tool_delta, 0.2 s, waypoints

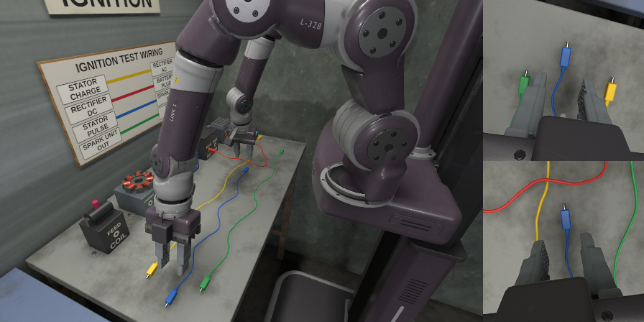R 13 446 767, 7 97 25, 96 0 -28, 36. L -136 446 318, -8 97 -25, -94 1 33, 36. Base. Camera 535, 1 53 85, 100 -1 0

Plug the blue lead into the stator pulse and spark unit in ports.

R501501511500500501500 L501500510500500500500 B500500500
